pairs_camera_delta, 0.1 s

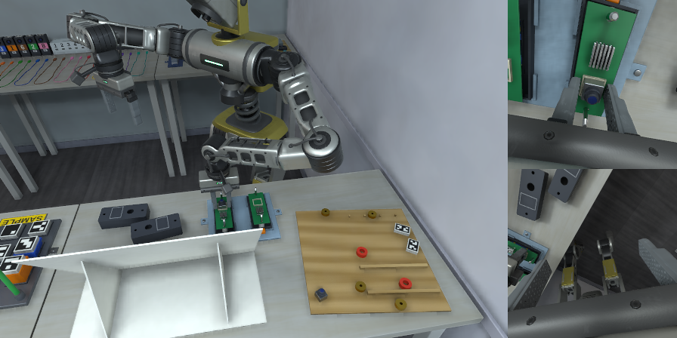R -366 -156 936, 2 77 63, -80 -37 48, 110. L -98 106 1015, 2 77 63, -99 11 -10, 31. Base. Camera 772, -2 -77 -63

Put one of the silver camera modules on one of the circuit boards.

L: position x=+0 y=-1 z=-1 rotation rx=+0.0 ry=+0.0 rz=+0.1 grip=+6 | base forward=+0 left=+0 turn_left=+0.0
